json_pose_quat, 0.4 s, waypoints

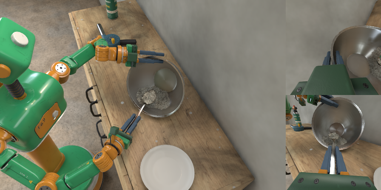R 424 163 68, 7 98 -19, 100 -8 -3, 11. L 440 371 224, 87 46 -17, 13 -55 -83, 16. Camera 650 -280 878, -24 55 -80, 92 40 0
{"right": {"position": [0.424, 0.163, 0.068], "rotation": [0.439, -0.574, -0.516, -0.460], "gripper": 0.011}, "left": {"position": [0.440, 0.371, 0.224], "rotation": [0.434, -0.739, 0.194, -0.477], "gripper": 0.016}}

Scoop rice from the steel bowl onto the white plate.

{"right": {"position": [0.429, 0.161, 0.071], "rotation": [0.426, -0.570, -0.524, -0.469], "gripper": 0.008}, "left": {"position": [0.439, 0.371, 0.224], "rotation": [0.434, -0.738, 0.193, -0.479], "gripper": 0.000}}
